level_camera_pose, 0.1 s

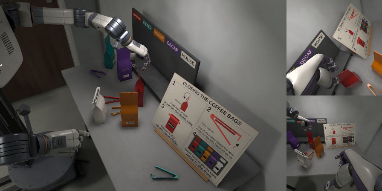R -239 630 423, -10 82 57, 99 0 17, 60, tips 15 -3 125, 15 100 125, 6 44 74, -10 40 66, -21 39 60. L -11 643 838, 0 100 0, -100 0 5, 19, tips 15 -30 125, 23 -64 126, 6 -64 125, -10 -41 66, -22 -39 60. Base. Camera 891, 1 71 71, 100 -1 0
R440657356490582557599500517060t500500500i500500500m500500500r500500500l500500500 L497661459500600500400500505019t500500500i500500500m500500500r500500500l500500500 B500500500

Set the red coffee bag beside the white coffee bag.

R440657356490582557599500517046t500510500i500488500r500500499 L497666459500600500400500505010t500495500i500506500m500505500r499500499
